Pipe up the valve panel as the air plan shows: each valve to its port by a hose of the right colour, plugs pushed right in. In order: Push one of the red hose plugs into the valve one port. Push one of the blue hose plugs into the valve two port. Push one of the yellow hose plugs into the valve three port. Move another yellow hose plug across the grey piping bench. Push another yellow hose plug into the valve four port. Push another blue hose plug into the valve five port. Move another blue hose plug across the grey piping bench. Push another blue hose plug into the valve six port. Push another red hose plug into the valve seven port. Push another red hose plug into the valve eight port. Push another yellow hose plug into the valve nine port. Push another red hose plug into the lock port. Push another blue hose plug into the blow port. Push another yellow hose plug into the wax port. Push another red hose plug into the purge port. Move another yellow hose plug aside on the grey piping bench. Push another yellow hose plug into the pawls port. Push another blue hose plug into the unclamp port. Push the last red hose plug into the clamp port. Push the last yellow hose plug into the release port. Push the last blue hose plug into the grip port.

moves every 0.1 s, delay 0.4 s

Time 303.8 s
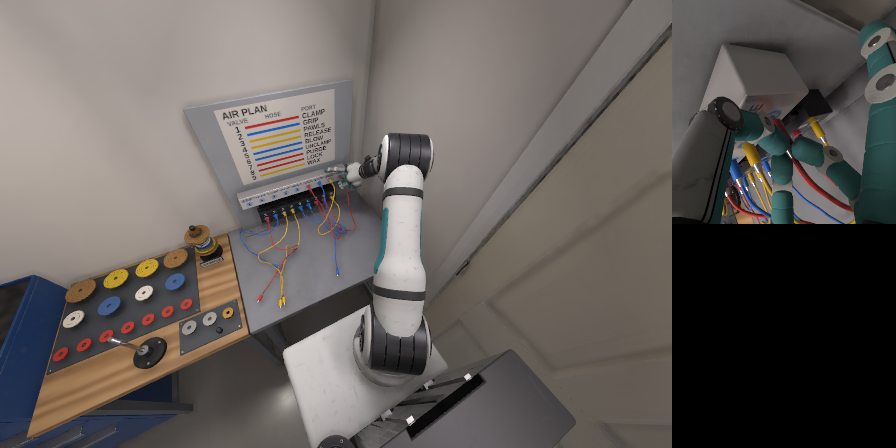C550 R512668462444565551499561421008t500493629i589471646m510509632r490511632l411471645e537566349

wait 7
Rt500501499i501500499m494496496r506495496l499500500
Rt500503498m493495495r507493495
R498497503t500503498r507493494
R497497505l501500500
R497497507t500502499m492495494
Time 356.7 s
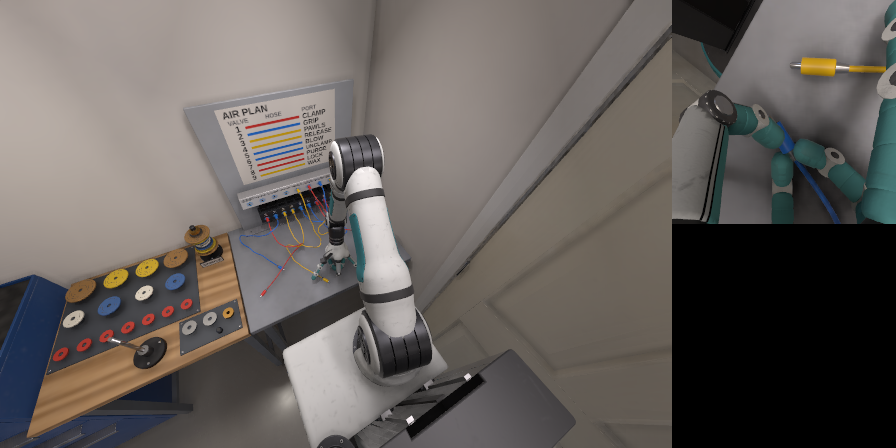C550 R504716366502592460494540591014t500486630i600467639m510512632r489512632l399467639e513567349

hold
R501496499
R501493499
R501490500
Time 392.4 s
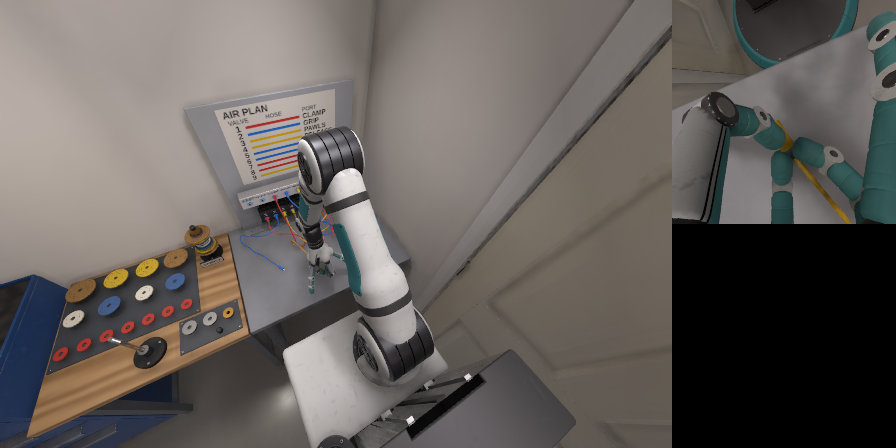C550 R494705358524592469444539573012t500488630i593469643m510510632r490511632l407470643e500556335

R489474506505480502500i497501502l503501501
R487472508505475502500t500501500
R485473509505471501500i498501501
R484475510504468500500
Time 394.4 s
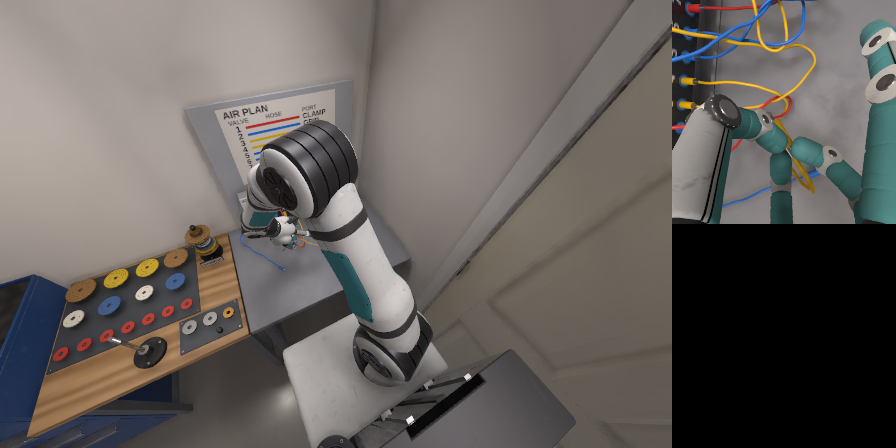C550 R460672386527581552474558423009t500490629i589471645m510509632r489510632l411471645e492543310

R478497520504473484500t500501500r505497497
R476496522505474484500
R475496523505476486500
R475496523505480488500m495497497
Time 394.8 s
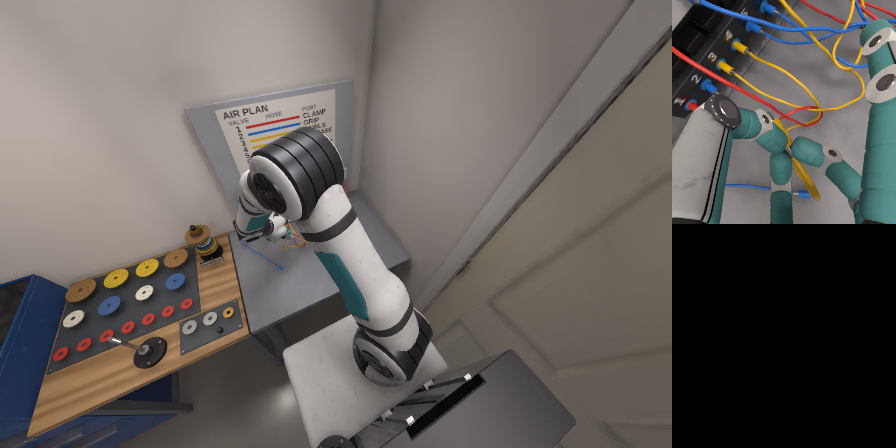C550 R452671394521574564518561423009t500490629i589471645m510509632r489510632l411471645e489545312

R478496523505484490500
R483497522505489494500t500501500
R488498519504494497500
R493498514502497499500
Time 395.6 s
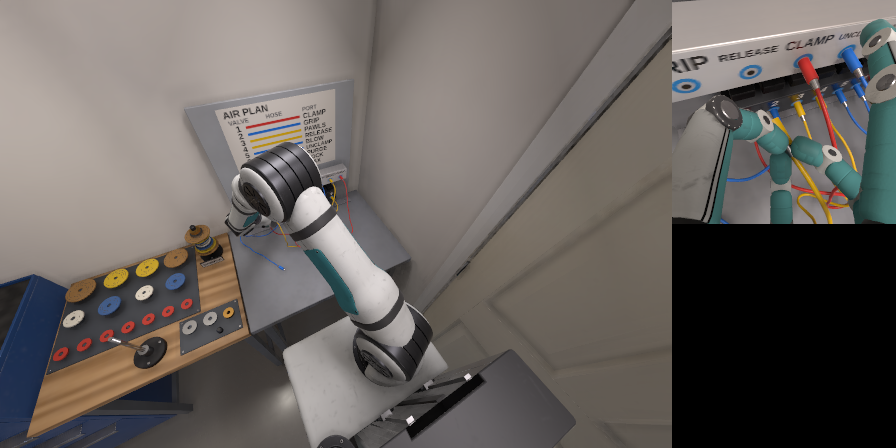C550 R432669415506561579572552454008t500491629i589471645m510509632r490509632l411471645e481556320

hold
R499498503502501498500
R496497507504502496500
R495498508504502495500
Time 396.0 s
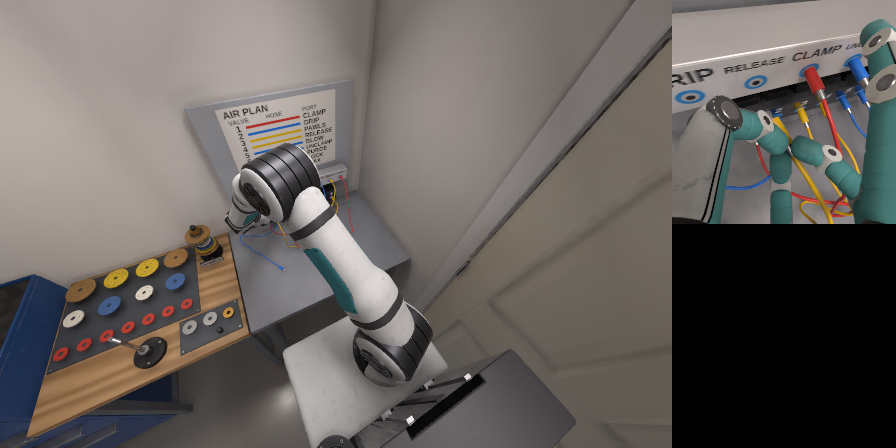C550 R432669416506561579572552454007t500492629i589471645m510508633r490509633l411471645e481556320

R496498507504502495500
R497499507
R498499507501500499500
R499498506
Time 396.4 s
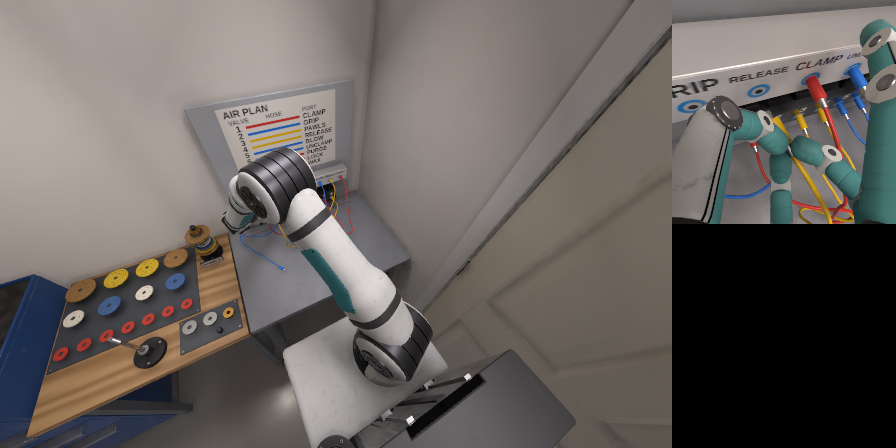C550 R430668419511557581574550455007t500492629i589471645m510508632r490509633l411471645e478559321

R499498505
R498499503
R497499501m494497497r505497497
R497498501t500500501
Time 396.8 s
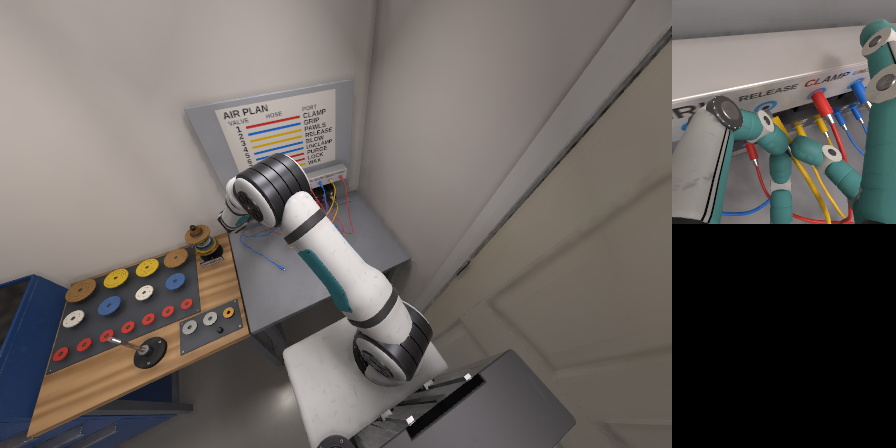C550 R429668422513555582575549455007t500492629i589471645m510508632r490509632l411471645e476562323

R497498502
Rt500501500r506497496
R499498501
hold
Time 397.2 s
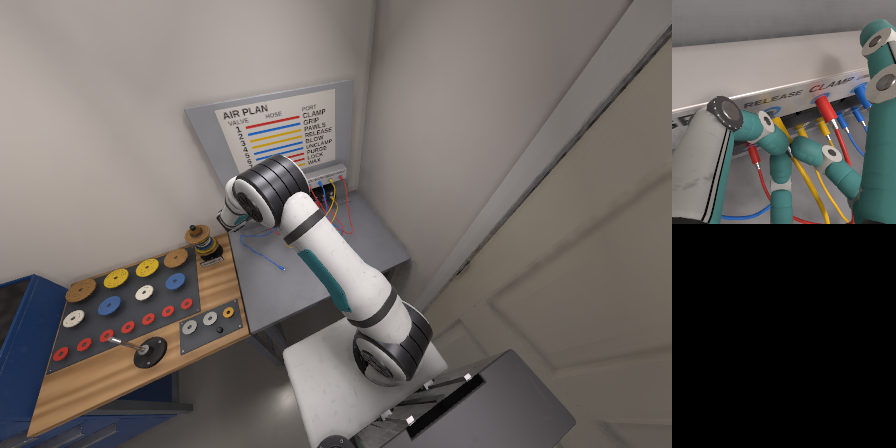C550 R427668423514555582575549455007t500492629i589471645m510509633r490509633l411471645e475563323

Rm494496496
Rt500502499m494495495r507496495l499500499
Rt500503498m493494494r508494494
R499498502t500504498
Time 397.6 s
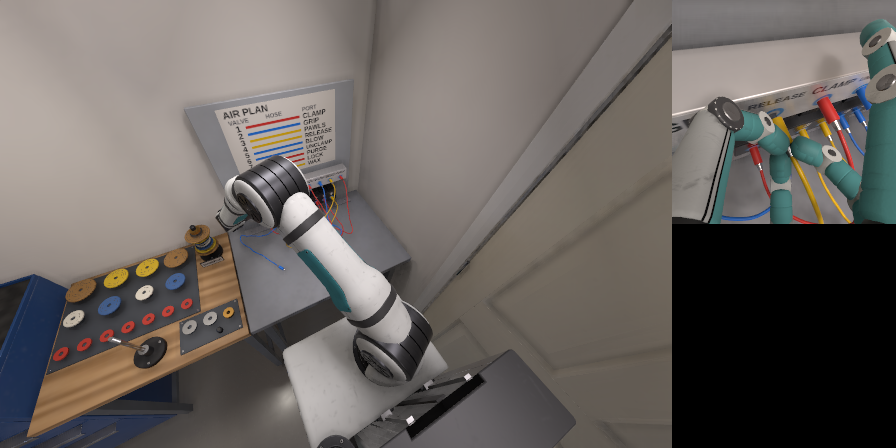C550 R427668423514555582575549455007t500493629i589471645m509509633r490509633l411471645e475563324

R498498503
R498498505m492493494
R497498507r508494494l501500501
R497498508
R497498508
R496498508
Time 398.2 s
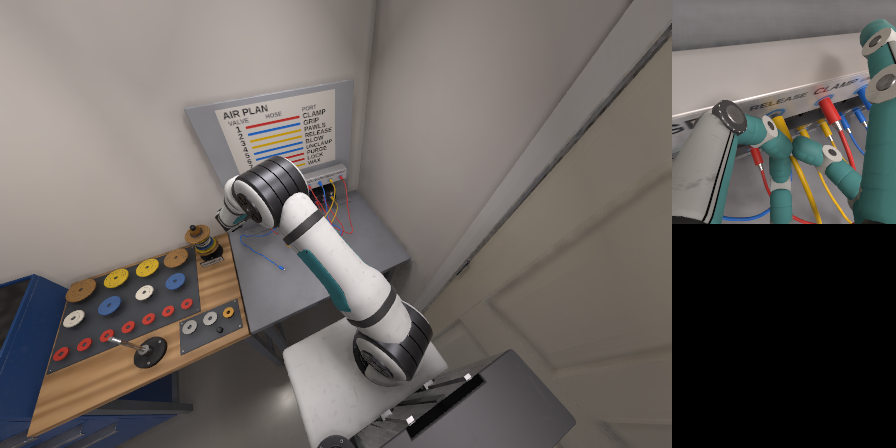C550 R426668424514555582575549455004t500496627i589471645m510509632r490508633l410471644e475564324

R496498509
hold
Rm492492494
hold
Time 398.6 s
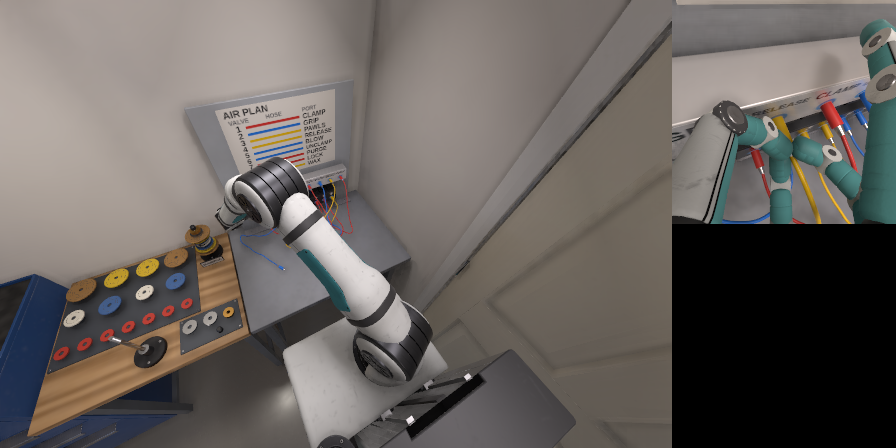C550 R426668425514555582575549455004t500497627i589471645m510509633r490509633l411471645e474565325

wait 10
R499498504t500500501m492493495r508494495
R501498500t500498502m493494496r507495496
R502498498m494495496r507496496
R502498496t500498502
R503498494t500498502m494497497r506498497
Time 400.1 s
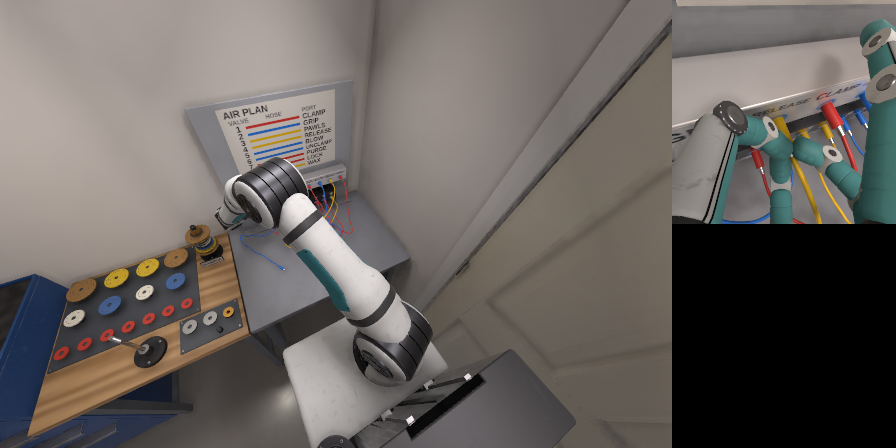C550 R426668425514555582575549455004t500497627i589471645m509509633r490509633l411471645e474565325

R504498493l499500499
R505498492i501499499l498500499
R504498493t500500501i503499498l497499498
Ri504499498l496499498
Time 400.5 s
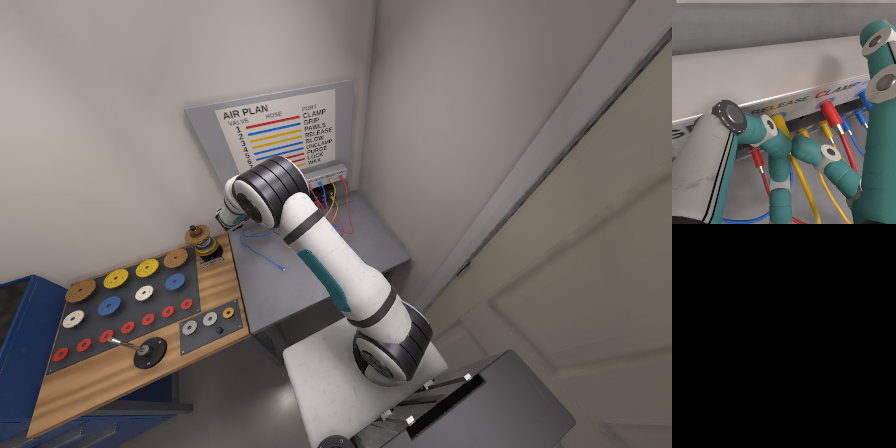C550 R427668423513555582575549455004t500495629i589471645m510507633r490507633l411471645e475563323

Ri504499498l496499498
Ri503499498
Ri503499498l497499499
R503499496m496499498r504499498l497499499
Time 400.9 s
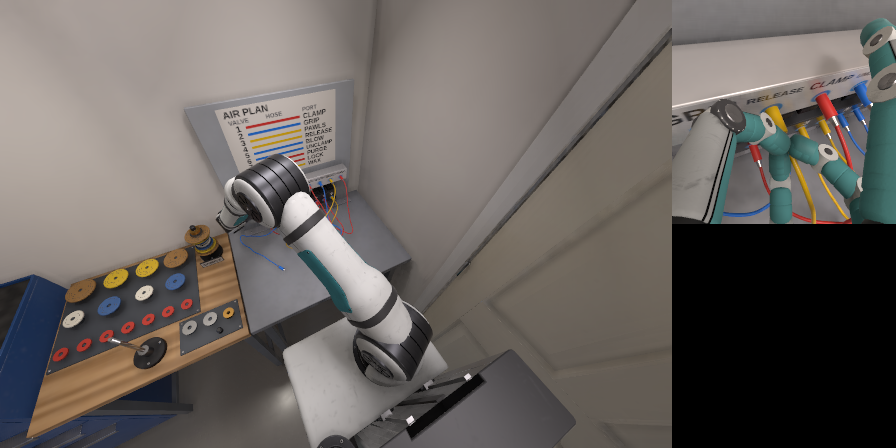C550 R428668421513555583575549455002t500494630i590471645m508506633r491506633l410471644e476562322

R503498495t500496501i506498497m498502498r502502498l494498497
R503497492t500488502i513496492m503509499r498509499l489496492
R504496489t500483502i515495489m506513500r495513500l489496492
R505494486i511496491m507513501r494512501l490497492
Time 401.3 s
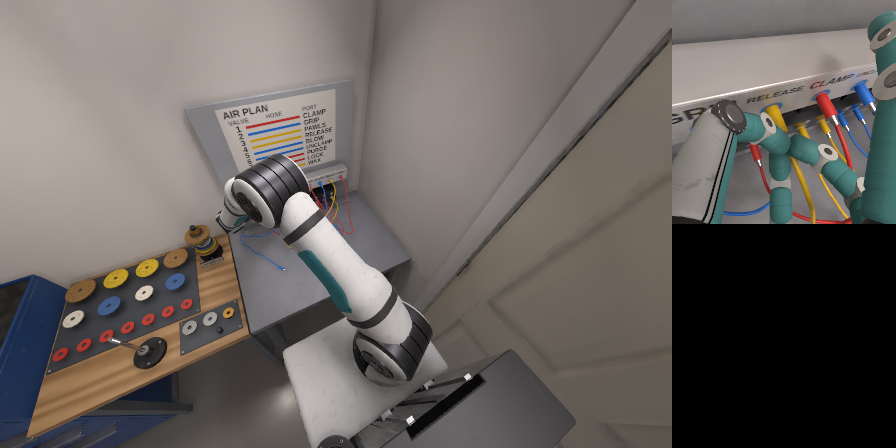C550 R428668421513555583575549455002t500494630i595469642m508506633r491506633l405469642e476562322

R507493483i507498494m504507501l492497493
R508492479m502503500r498503500
R510489471t500499500
R511485463500501501500
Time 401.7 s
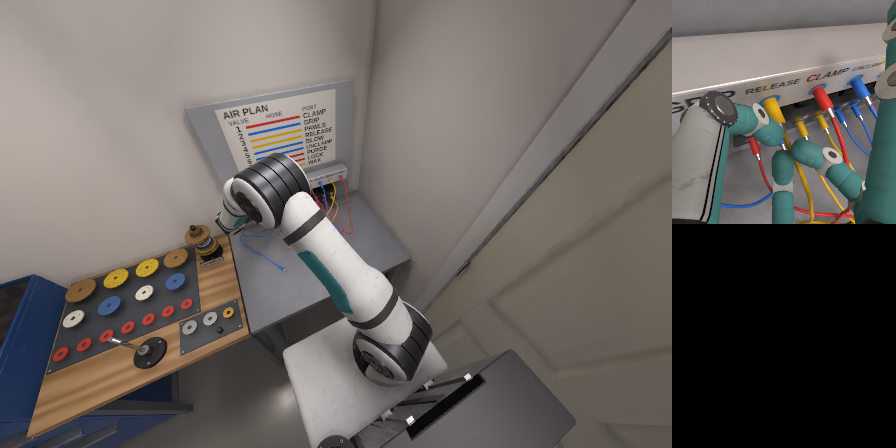C550 R428667418513555583575549455017t500483632i606466635m510513632r490513632l395466636e476561321

R513484457499506506500l499500499
R514484456498513513500
R513485459497521519500
R512488464497527523500
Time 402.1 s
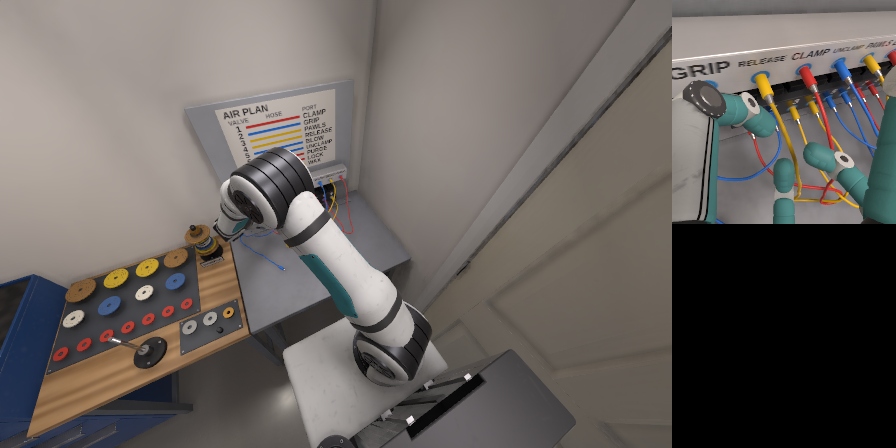C550 R431663406513555583575550455033t500476633i613463629m514520633r486520632l388463630e480552312

R511493468497530524500
R510498472497532524500
R507508481497535522500
R505518490496537520500
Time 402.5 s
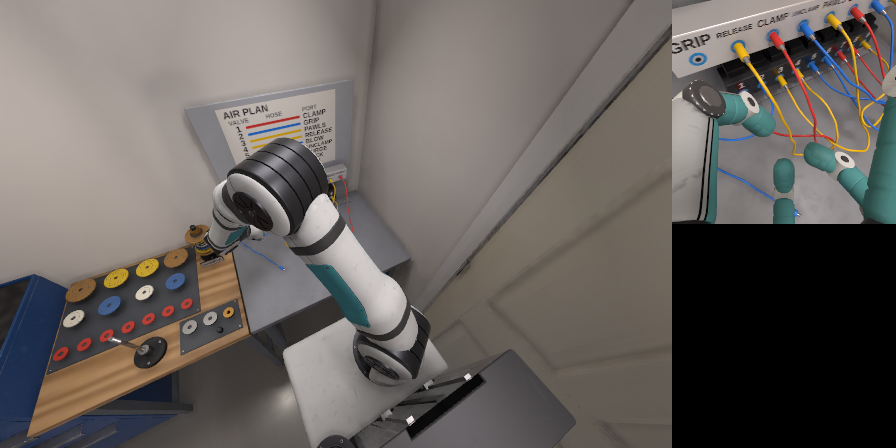C550 R436656388519560578549563440033t500476633i613464629m514520633r486520632l389464631e486544303

R503524497497539518500
R502524499498539517500
R501524499498539515500
R501524499498539514500
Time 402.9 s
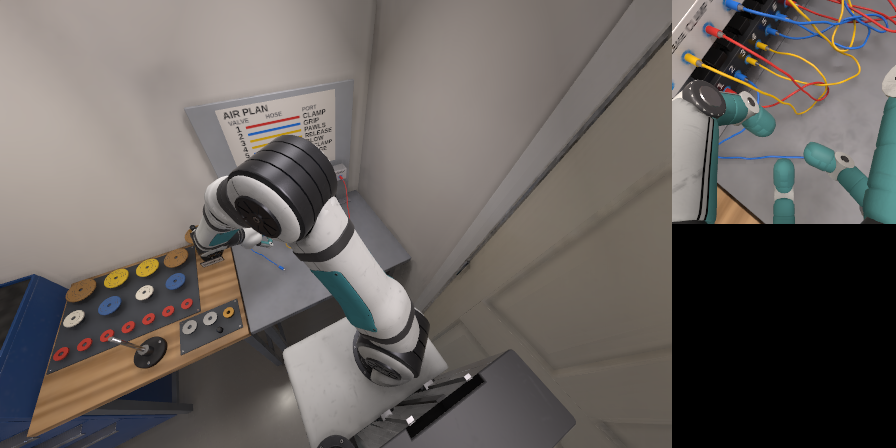C550 R439657378529569566498569428033t500476633i613464629m514520632r486520632l389464631e486543302

R501525500498540513500
R500525502498540512500
R499526504498540510500
R499527505498540508500
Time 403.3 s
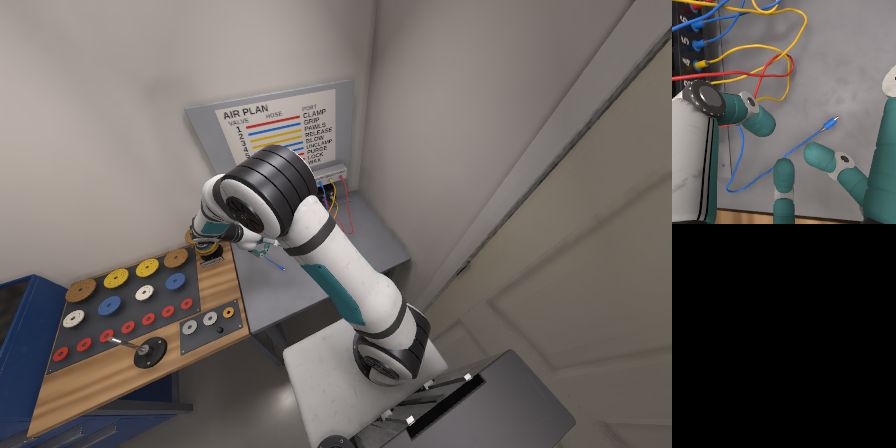C550 R440670376543582538435557450033t500476633i613464629m514520632r486520632l389464631e478553311

R499530505497539507500
R499532505496537506500
R500533505496531503500
R500533503496524501500
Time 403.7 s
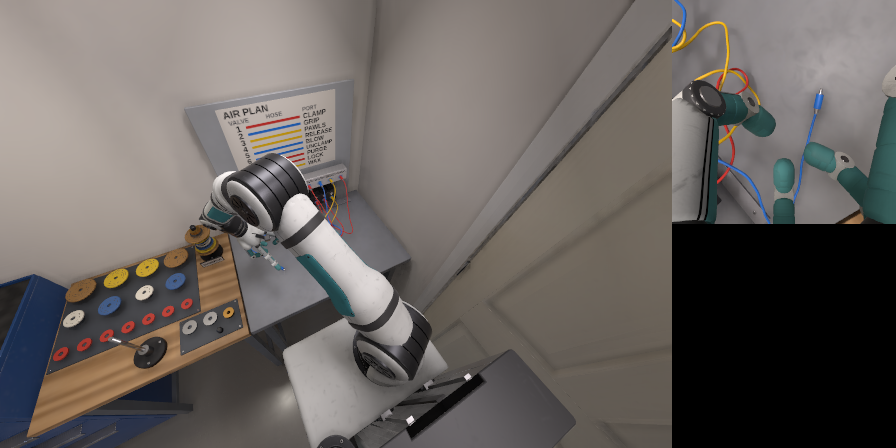C550 R439682376544590508410544500033t500476633i613464629m514520632r486520632l389464631e474564323

R501527501498513501500
R502517500500504501500
R501507499
hold
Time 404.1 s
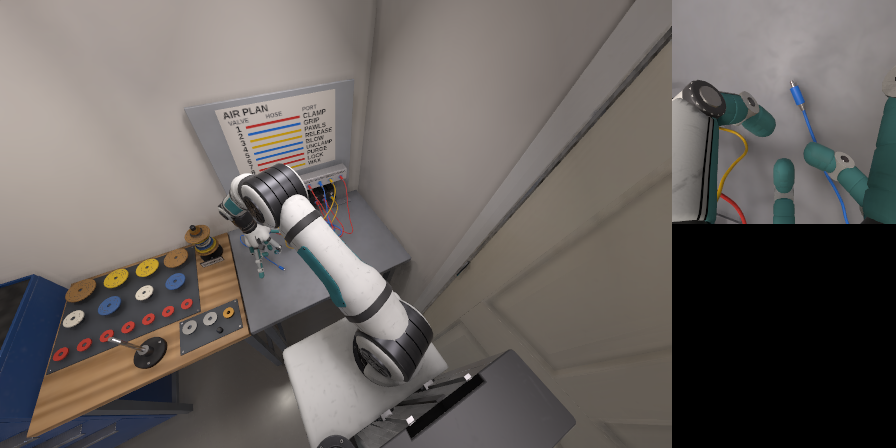C550 R438695377536592485417540540033t500476633i613464629m514520632r486520632l389464631e473574331

hold
hold
R504504497
R508509493499500500500
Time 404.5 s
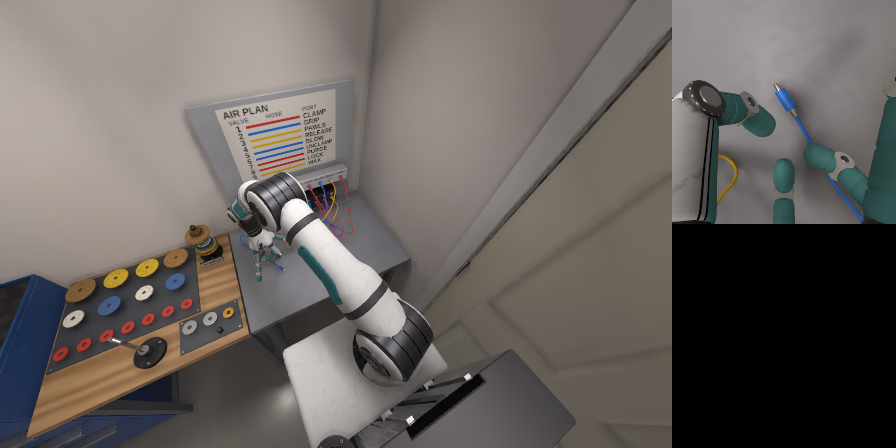C550 R438704377534592479423540549033t500476633i613464629m514520632r486520632l389464631e472581335

R511513490
R512515489
R511514491
R508512493
